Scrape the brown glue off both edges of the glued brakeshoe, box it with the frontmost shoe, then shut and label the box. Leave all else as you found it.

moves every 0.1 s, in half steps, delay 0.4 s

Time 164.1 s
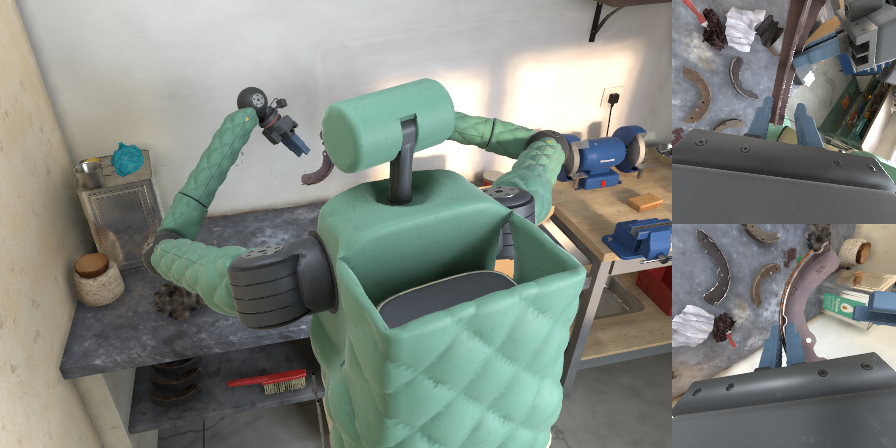C535 R486707631439579503424442471008e638683592 L466694624563578501561451438031e379714524

hold
hold
L499496494
R495496495 L496494493
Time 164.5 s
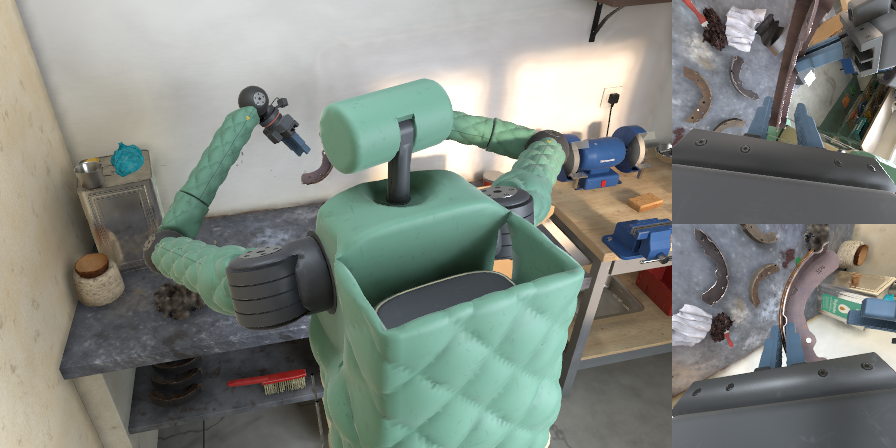C535 R486706631438579503424442470008e639683592 L465694624562578501561451438031e380713526

L496494493
hold
hold
hold
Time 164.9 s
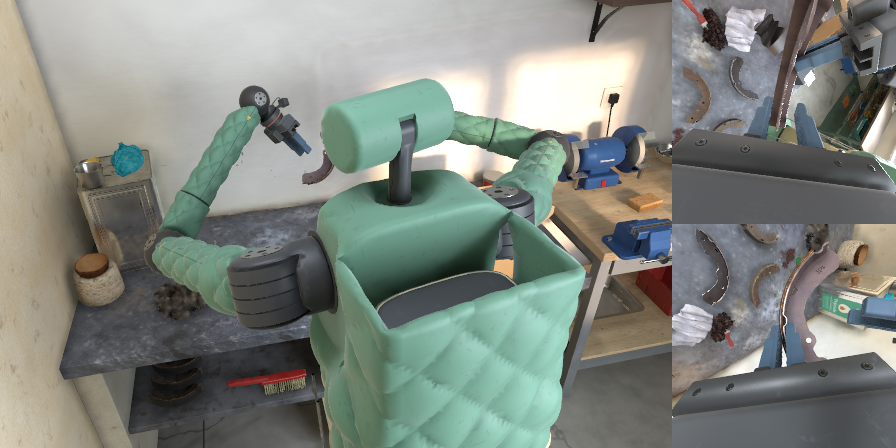C535 R486706631438579503424442470008e639683591 L466694624562578501561451438031e380713526

L516512496499500502500e522510513
L530530497499502504500
L543546498499502506500
L545552500497502507500
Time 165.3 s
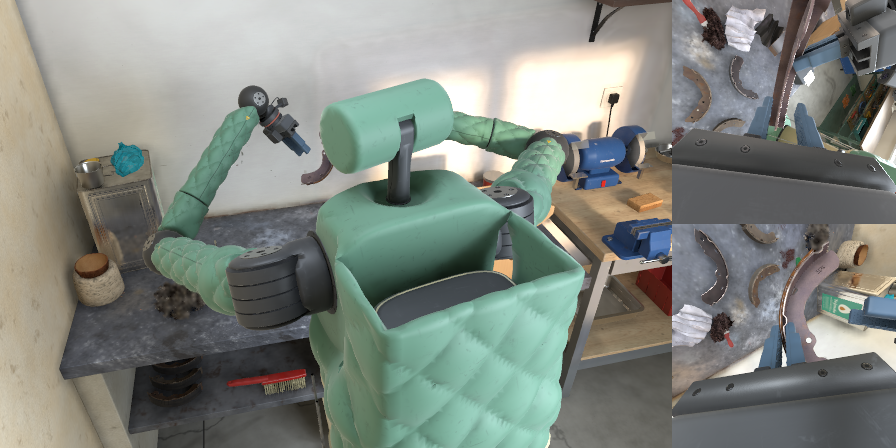C535 R485706631438579503424442470008e639683592 L466694624562578501561451438031e380713525

L540548497
L530538497
L521530495
L519524495
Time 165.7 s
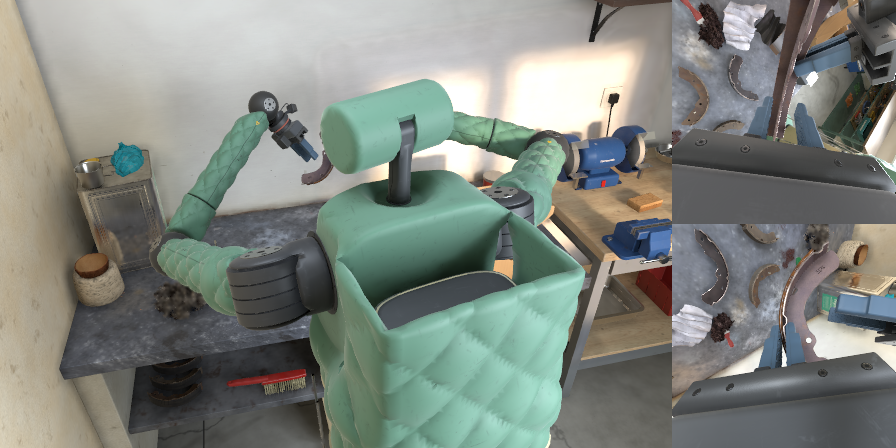C535 R486706631438579503424442470008e639683592 L472701624560580499563453438031e383715527

L511512495
hold
hold
L499498496500500500469
